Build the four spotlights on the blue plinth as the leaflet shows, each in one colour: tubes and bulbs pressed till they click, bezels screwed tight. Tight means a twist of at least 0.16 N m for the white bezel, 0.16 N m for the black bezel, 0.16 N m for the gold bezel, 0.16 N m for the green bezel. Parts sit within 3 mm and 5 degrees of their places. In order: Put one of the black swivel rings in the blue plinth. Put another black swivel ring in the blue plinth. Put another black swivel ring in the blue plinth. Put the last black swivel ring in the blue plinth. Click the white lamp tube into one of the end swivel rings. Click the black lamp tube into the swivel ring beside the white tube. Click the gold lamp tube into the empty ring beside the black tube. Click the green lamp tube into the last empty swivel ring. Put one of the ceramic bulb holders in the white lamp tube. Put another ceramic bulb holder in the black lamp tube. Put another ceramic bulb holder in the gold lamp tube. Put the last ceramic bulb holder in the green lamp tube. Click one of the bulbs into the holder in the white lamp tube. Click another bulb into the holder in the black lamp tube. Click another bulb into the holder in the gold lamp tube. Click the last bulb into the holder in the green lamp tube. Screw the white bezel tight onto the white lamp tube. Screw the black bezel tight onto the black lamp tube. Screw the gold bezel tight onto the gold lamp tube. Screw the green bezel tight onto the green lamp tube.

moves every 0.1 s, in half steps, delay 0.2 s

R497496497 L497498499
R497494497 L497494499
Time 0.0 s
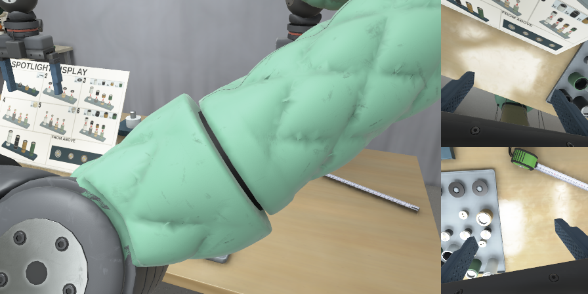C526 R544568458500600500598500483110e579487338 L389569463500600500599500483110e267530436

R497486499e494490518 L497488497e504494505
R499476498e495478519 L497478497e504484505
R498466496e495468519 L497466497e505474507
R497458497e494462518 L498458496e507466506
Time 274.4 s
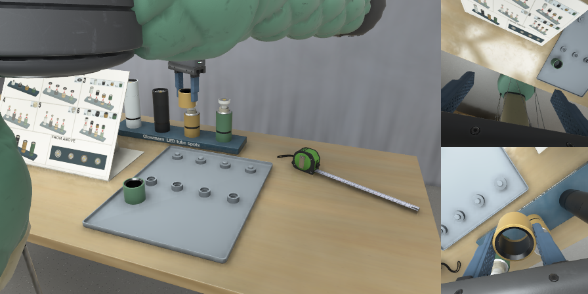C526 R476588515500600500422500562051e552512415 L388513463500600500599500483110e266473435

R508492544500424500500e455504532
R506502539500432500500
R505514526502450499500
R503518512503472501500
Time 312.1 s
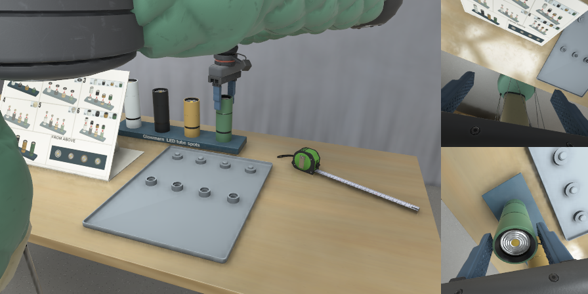C526 R503597521499600500450500414062e558508410 L389513463500600500599500483110e266474435

R501500497500400500500e484514513
R499498498500400500500
R499496498502398499500e483510516
R501496497502398499500
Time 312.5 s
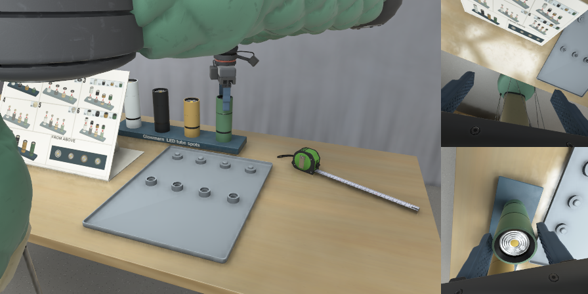C526 R503597521500600500523500403062e558508410 L389513463500600500599500483110e266474435

R501496497500400500500e485512511
R500498496500400500500
R501498497500400500500e481512517
R501498497500400500500
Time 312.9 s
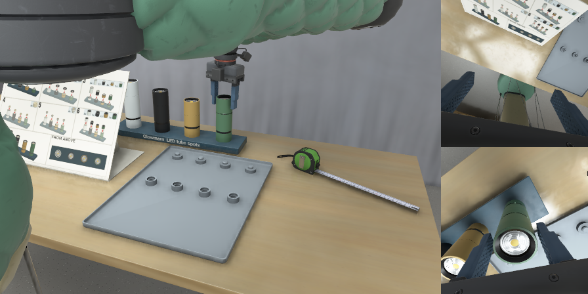C526 R503597521499600500585501447062e558508410 L389513463500600500599500483110e266474435

R499496498502400499500e483512516
R501498497502400499500
R499494498500398500500e481510517
R500496496499400498500
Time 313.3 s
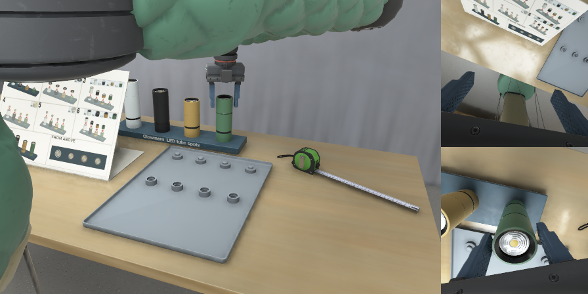C526 R503597521499600500598500520062e558509410 L389513463500600500599500483110e266474435

R499496498502402499500e484512513
R501498497500400500500
R501496497500398500500e484512513
R499498498500398500500
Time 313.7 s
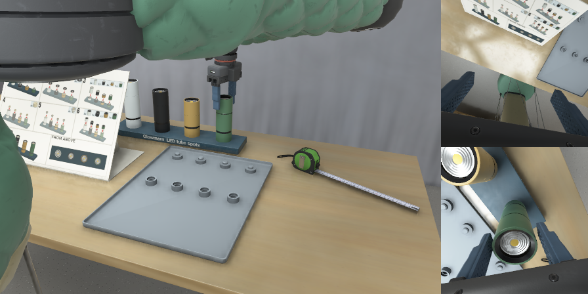C526 R503597521500600500557500582062e558509410 L388513463500600500599500483110e266474435

R499496498502400499500e484508513
R499496498502402499500
R501496497500402500500e485510511
R500500496500402500500
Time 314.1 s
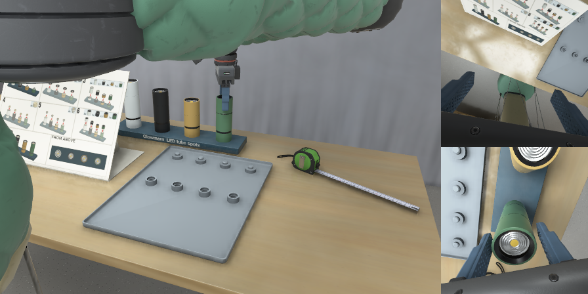C526 R503596521500600500482500598062e558509410 L389513463500600500599500483110e266474435

R499496498500400500500e485510511
R501498497500400500500
R501496497500400500500e484510513
R501496497500400500500
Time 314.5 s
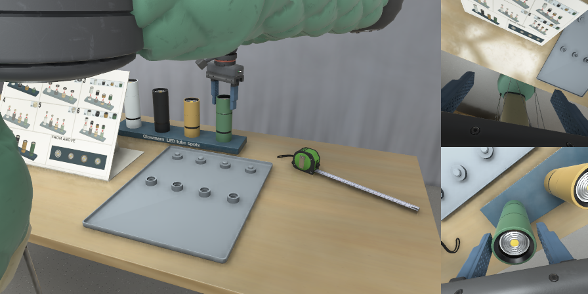C526 R503597521500600500420500559062e558510410 L389513463500600500599500483110e266474435

R499496498502400499500e484508513
R499498498501406502500
R499496498500444500500
R501498497500480500500
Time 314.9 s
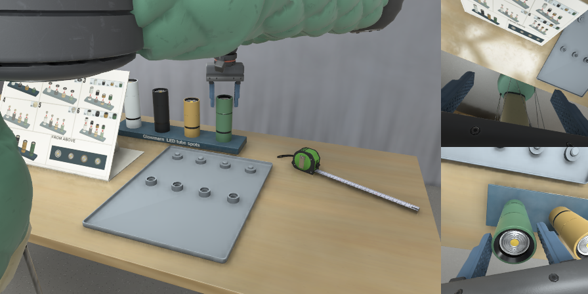C526 R503597521500600500401500487062e558510410 L389513463500600500599500483110e266474435

hold
R500498496500500500484
hold
hold
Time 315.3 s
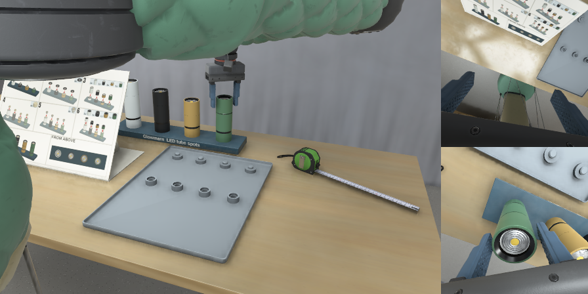C526 R503597521500600500404500470062e558510410 L389513463500600500599500483110e266474435

hold
hold
R499498498500500500493
R499498498500500500504
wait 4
R499496498500544500500e484506513
R499496498500586500500
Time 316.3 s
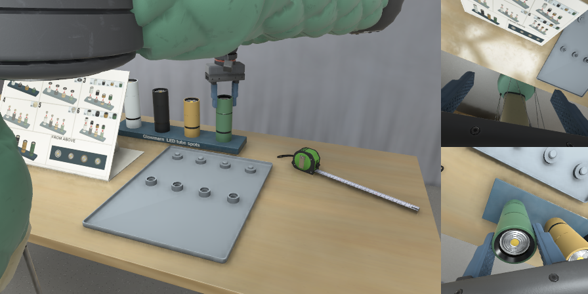C526 R503597521500600500404500470051e558510410 L389513463500600500599500483110e266474435

R499496498500598500500e485508511
R499496498500602500500
R498496496500602500500e484508513
R498496496500598500500
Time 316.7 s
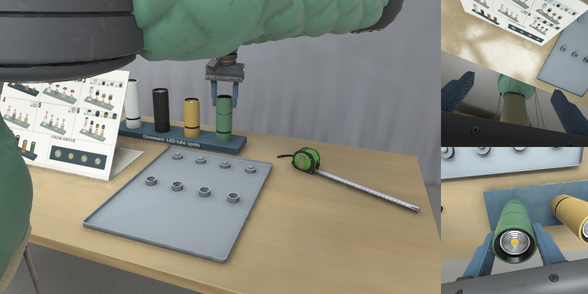C526 R503597521500600500405500531051e558510410 L389513463500600500599500483110e266474435

R499496498500598500500e484510513
R499496498500600500500
R499496498500600500500e481508517
R499496498500602500500
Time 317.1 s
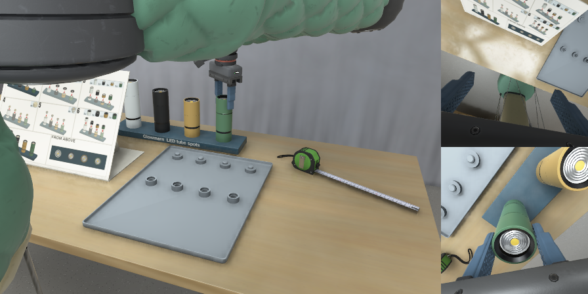C526 R504597521500600500453500588051e558509410 L389513463500600500599500483110e266474435

R497496499500600500500e482506514
R497496499500598500500
R497496499500600500500e485510511
R497496499501602502500
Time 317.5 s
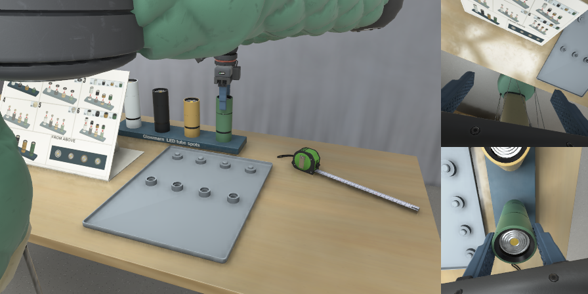C526 R504597521500600500527500596051e558509410 L389513463500600500599500483110e266474435

R497496499501602502500e483508516
R499496498500602500500
R497496499500602500500e481508517
R499496498501600502500
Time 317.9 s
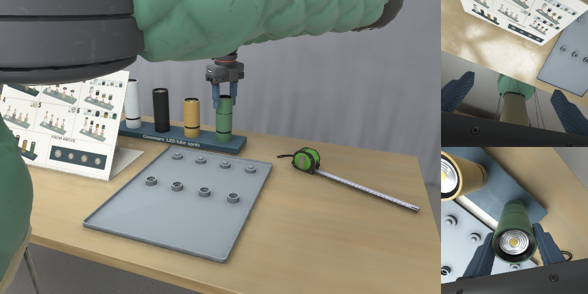C526 R504597521500600500587500550051e558509410 L389513463500600500599500483110e266474435

R499496498501598502500e483510516
R500496500500600500500
R498496501501600502500e484510513
R500496500501600502500
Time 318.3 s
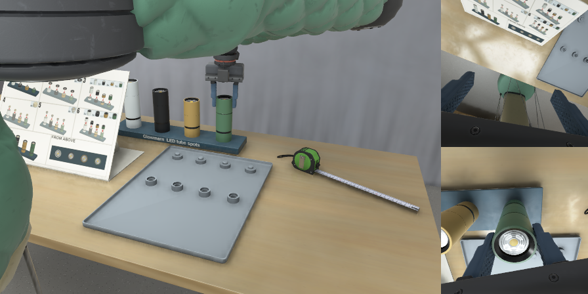C526 R503597521500600500597500475051e558508410 L389513463500600500599500483110e266474435

R500496500501600502500e483508516
R500496500501600502500
R500496500501602502500e483508516
R499496498501600502500
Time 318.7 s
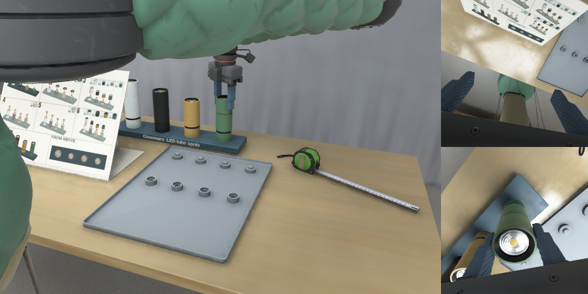C526 R503597521500600500553500415051e558508410 L389513463500600500599500483110e266474435

R499496498500600500500
R499496498500602500500e484510513
R499496498500600500500e485502511
R499496498500594500511
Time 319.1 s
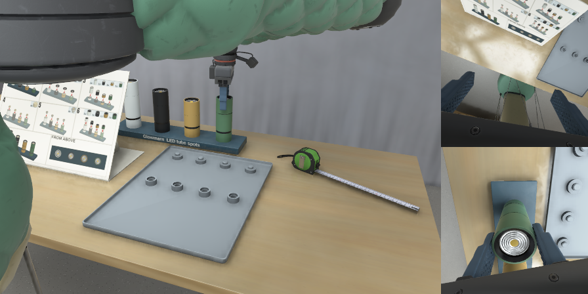C526 R503597521500600500479500402051e558508410 L389513463500600500599500483110e266474435

R501496497500558500500
R501496497500520500500
hold
R499498498500492500500
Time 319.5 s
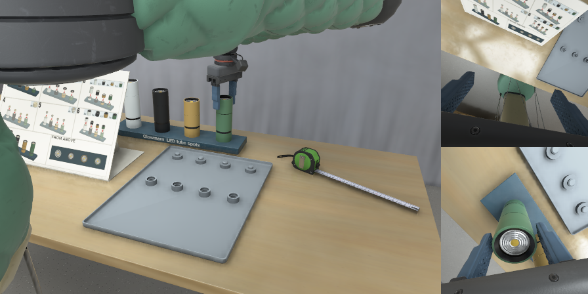C526 R503597521500600500431500427062e558508410 L389513463500600500599500483110e266474435

R499498498500456500500e482506514
R500498496500420500500
R501496497502402499500
R501498497500398500500e484516513
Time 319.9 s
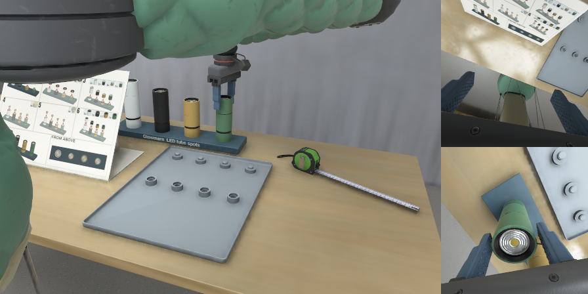C526 R503597522500600500448500414062e558507411 L389513463500600500599500483110e266474435

R501496497500400500500
R501496497500400500500e484510513
R501498497500400500500
R499496498500400500500e485510511
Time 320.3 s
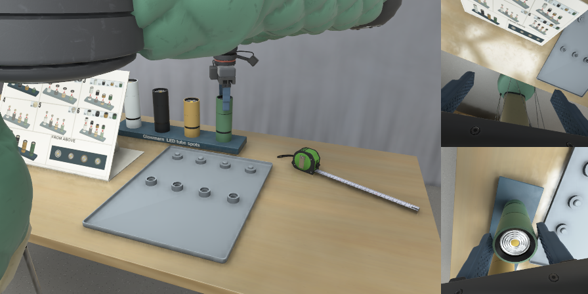C526 R503597521500600500523500403062e558508410 L389513463500600500599500483110e266474435

R500498496500400500500
R499494498500400500500e485510511
R499496498500402500500
R499496498500398500500e485510511
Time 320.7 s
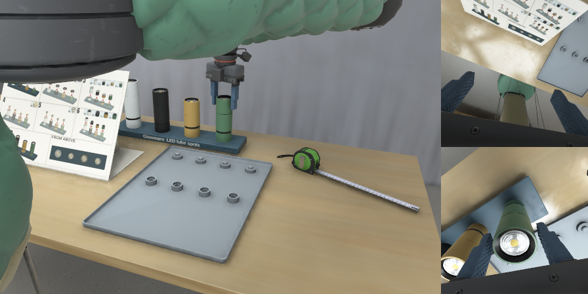C526 R503597521500600500584500445062e558508410 L388513463500600500599500483110e266474435

R501500497500400500500
R501496497500400500500e485510511
R501496497500398500500
R501496497502400499500e483510516
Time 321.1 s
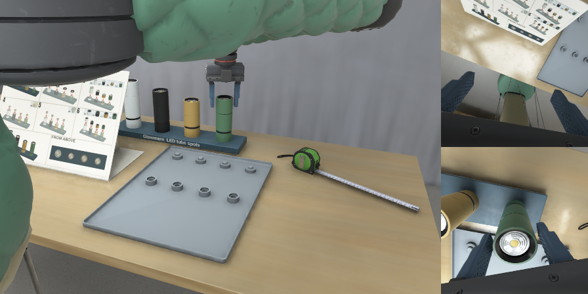C526 R503597521500600500598500519062e558509410 L389513463500600500599500483110e266474435

R498500496502400499500
R499496498500400500500e485512511
R501496497500402500500
R501496497500400500500e485510511
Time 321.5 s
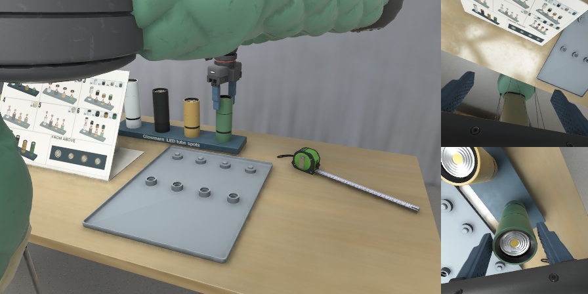C526 R503597521500600500557500582062e558509410 L389513463500600500599500483110e266474435

R501496497500398500500
R499496498502402499500e484506513
R499498498502400499500
R499496498500398500500
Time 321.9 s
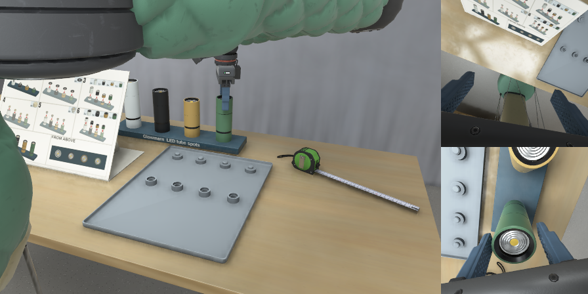C526 R503597521500600500484500599062e558510410 L389513463500600500599500483110e266473435

R501498497500400500500e484514513
R501498497500400500500
R501496497500402500500e485508511
R499496498502400499500
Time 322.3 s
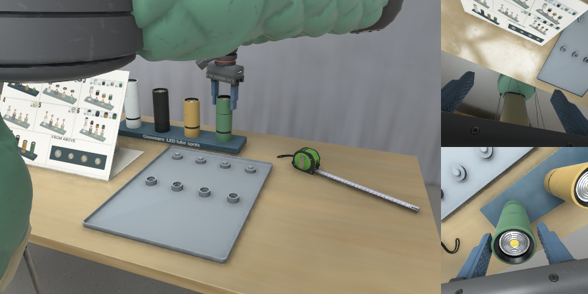C526 R503597521500600500420500560062e558510410 L389513463500600500599500483110e266474435

R499496498502398499500e484510513
R498498496500406500500
R501496497500444500500
R501498497
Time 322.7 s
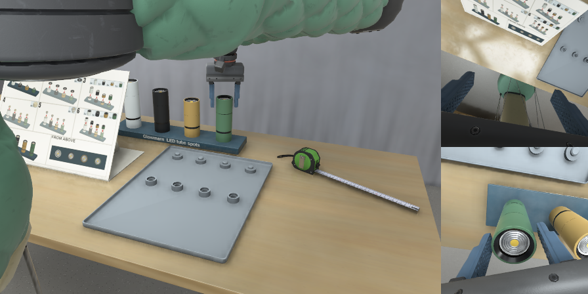C526 R503597521500600500401500488062e558510410 L389513463500600500599500483110e266474435

hold
R498498496500500500484
hold
R501496497
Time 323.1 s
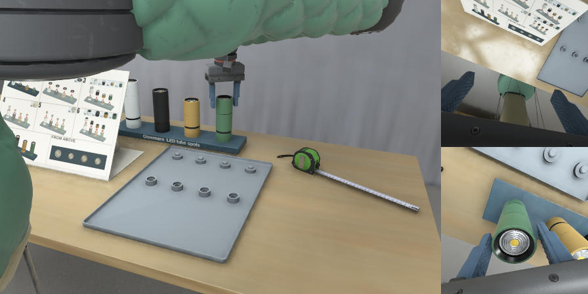C526 R503597521500600500404500472062e558510410 L389513463500600500599500483110e266474435

hold
hold
R499496498500500500493
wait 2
R498496496501544502504e486506513
R498496496501586502500
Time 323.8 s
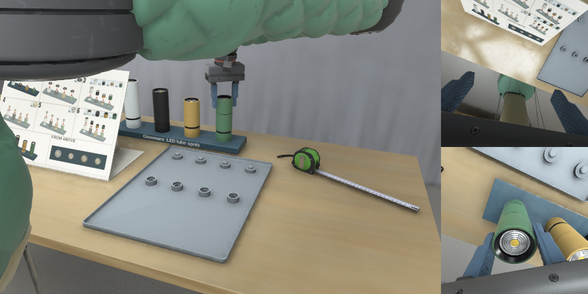C526 R503597521500600500404500472052e558510410 L389513463500600500599500483110e266474435

R498496496500598500500e484510513
R498496496500600500500
R498496496501602502500e483510516
R498496496501600502500
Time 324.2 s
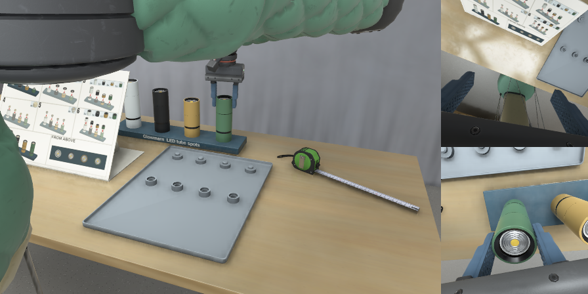C526 R503597521500600500405500531052e558510410 L389513463500600500599500483110e266474435

R498496496500600500500e481508517
R498496496501602502500
R497496497501600502500e484506513
R497496499501600502500
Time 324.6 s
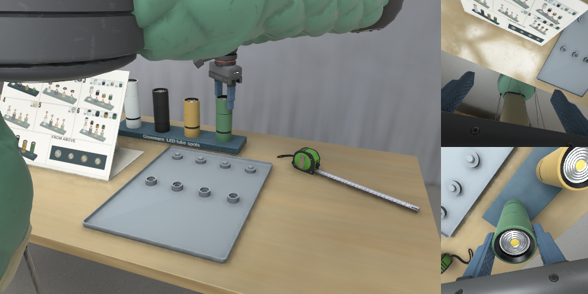C526 R504597521500600500454500589052e558509410 L389513463500600500599500483110e266474435

R497496499501600502500
R499496498500602500500e485510511
R497496499500600500500
R497496499500598500500e482506514
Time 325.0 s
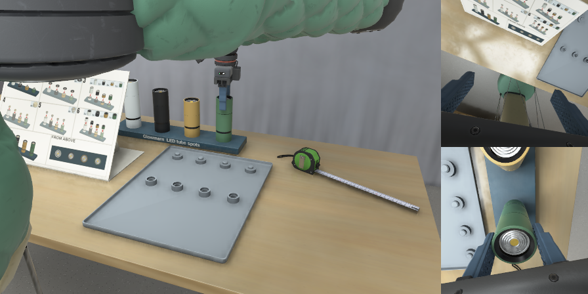C526 R504597521500600500528500596052e558510410 L389513463500600500599500483110e266474435

R497496499501600502500
R497496499500598500500e485508511
R499496498500598500500
R499496498500600500500e484508513
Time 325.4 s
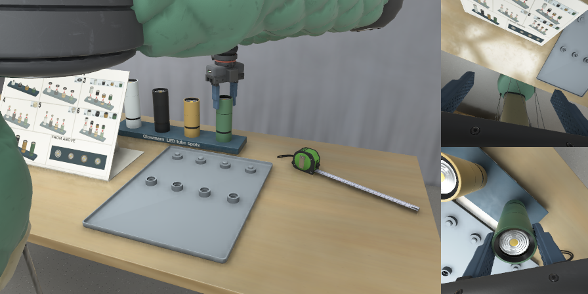C526 R504597521500600500587500550052e558509410 L389513463500600500599500483110e266473435

R500496500500600500500
R500496500500600500500e481508517
R500496500500598500500
R500496500500600500500e485508511
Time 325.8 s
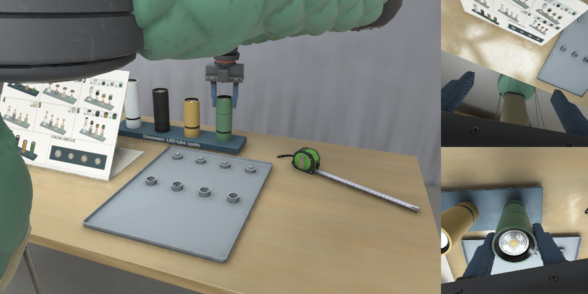C526 R503597521500600500597500476052e558509410 L389513463500600500599500483110e266474435

R500496500500602500500
R500496500500600500500e485508511
R499496498501598502500
R499496498500602500500e485506511
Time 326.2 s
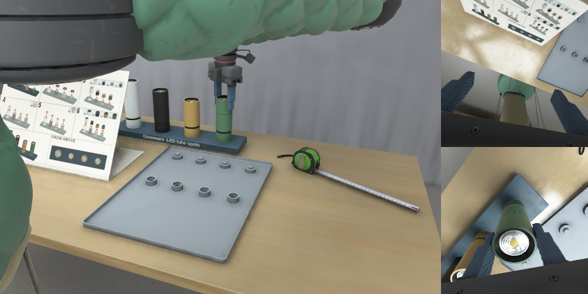C526 R503597521500600500553500415052e558508410 L389513463500600500599500483110e266474435

R499496498500600500500
R499496498500602500500e485506511
R501496497500602500500
R501496497500594500510e484508513
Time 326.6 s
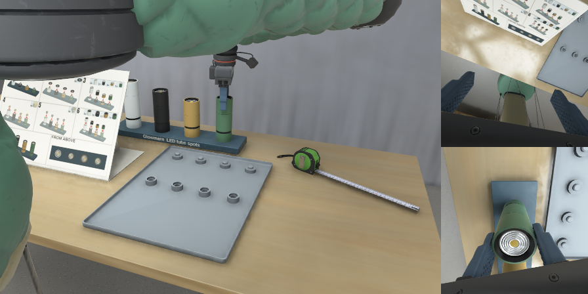C526 R503597521500600500479500402052e558508410 L389513463500600500599500483110e266473435

R501496497500558500500
R499496498500520500500
hold
R501498497500492500500
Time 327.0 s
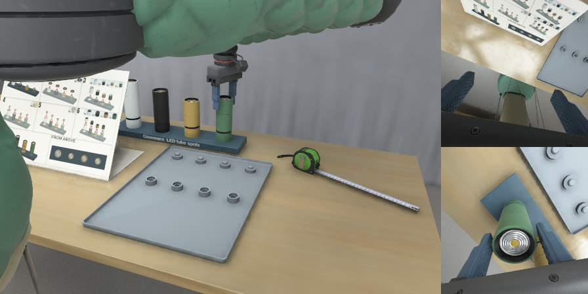C526 R503597521500600500431500427062e558507411 L388513463500600500599500483110e266474435

R501498497500458500500
R501496497500420500500e484512513
R501496497500402500500
R499496498500400500500e485514511
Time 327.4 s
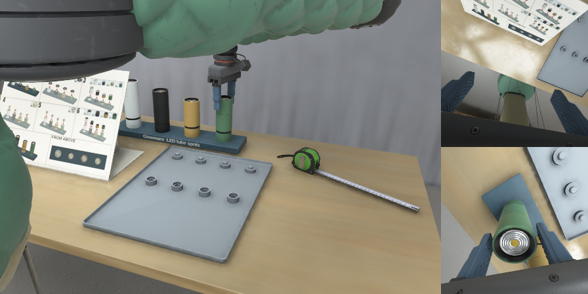C526 R503597521500600500449500414062e558508410 L388513463500600500599500483110e266474435

R500498496500398500500e484512513
R501496497500398500500
R501496497500400500500e484514513
R501498497500400500500e485510511
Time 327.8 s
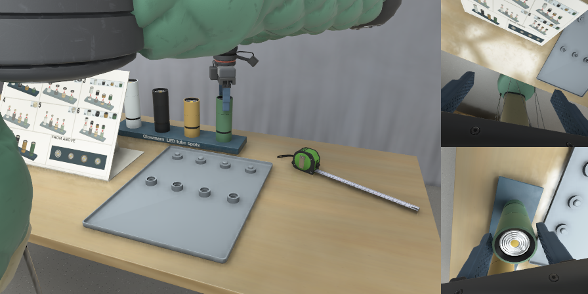C526 R503597521500600500523500403062e558508410 L389513463500600500599500483110e266474435

R499496498500400500500
R499496498500400500500e485512511
R501498497500400500500
R501496497500398500500e484512513
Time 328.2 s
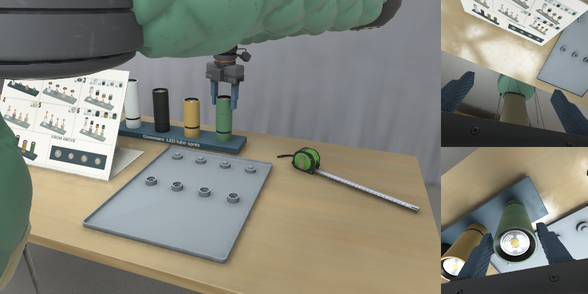C526 R503597521500600500584500446062e558509410 L389513463500600500599500483110e266473435

R500498496500398500500
R499496498502408499500e484508513
R499498498500442500500
R499494498500480500500
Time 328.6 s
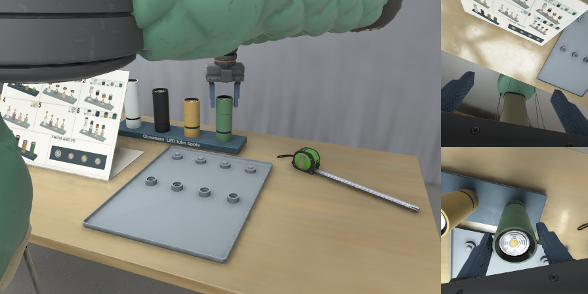C526 R503597521500600500598500519062e558509410 L389513463500600500599500483110e266474435

hold
R501496497500500500485
hold
hold
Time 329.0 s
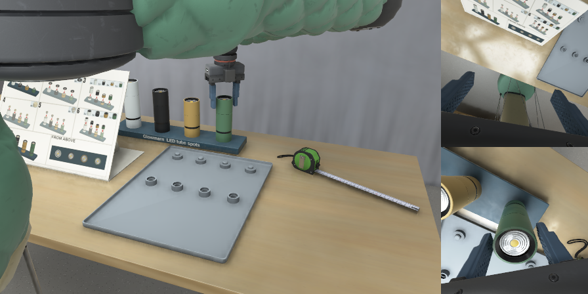C526 R503597521500600500593500536062e558509410 L388513463500600500599500483110e266474435

hold
hold
hold
R499498498500508500493
R499498498500544500504
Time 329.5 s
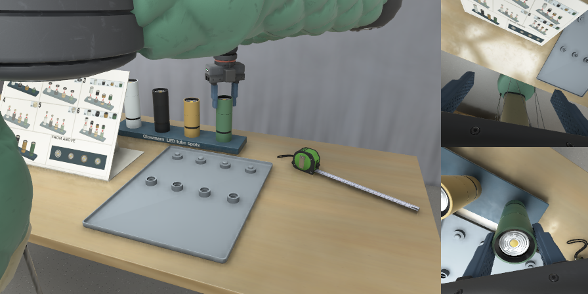C526 R503597521500600500593500536051e558509410 L389513463500600500599500483110e266474435

R499498498500584500500e485510511
R499498498500602500500
R499498498500604500500e485506511
R499498498500602500500
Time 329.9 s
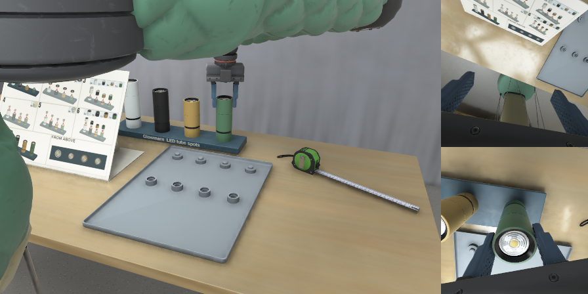C526 R503597521500600500600500493051e558509410 L389513463500600500599500483110e266474435

R499498498500606500500e485508511
R498498496500604500500
R499498498500600500500e485508511
R499498498500600500500
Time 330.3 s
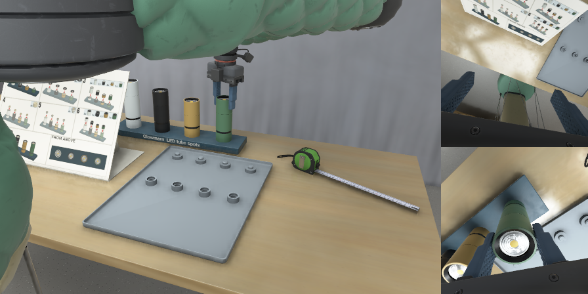C526 R504597521500600500565500424051e558508410 L389513463500600500599500483110e266474435

R499498498500596500500e485508511
R499498498500578500500
R499498498500558500500
R497498499501532502500
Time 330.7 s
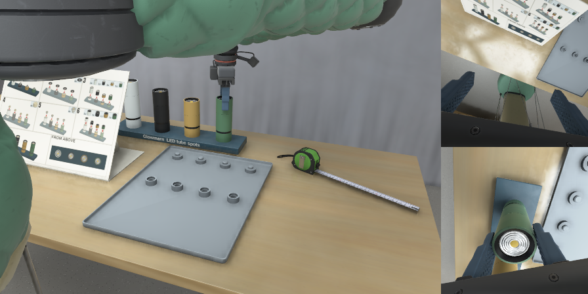C526 R504597521500600500499500400052e558508410 L389513463500600500599500483110e266474435

hold
hold
R499496498500500500500
hold
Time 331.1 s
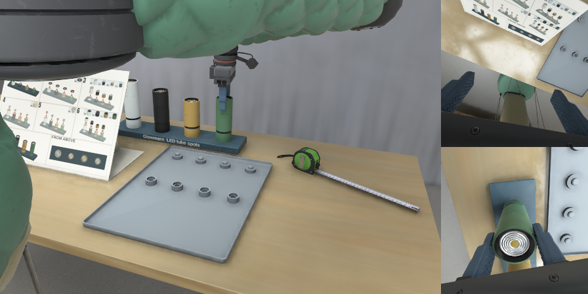C526 R503597521499600500480500402051e558509410 L389513463500600500599500483110e266474435

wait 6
R498496496500500500513
hold
hold
R501496497
hold
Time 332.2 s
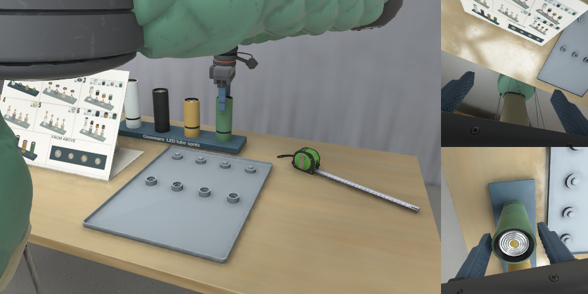C526 R503597521499600500480500402064e558509410 L389513463500600500599500483110e266474435

R501496497
R499496498
R500486500500502500500
R499470498
R499444494
R498418490e497470503
